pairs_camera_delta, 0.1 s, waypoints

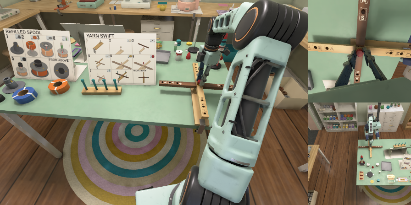R 259 -125 789, -1 68 74, 25 72 -65, 27. Base. Camera 597, 0 -68 -74

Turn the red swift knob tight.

position x=+0 y=+0 z=+0 rotation rx=-0.3 ry=+4.3 rz=+4.8 grip=-11 | base forward=+0 left=+0 turn_left=+0.0
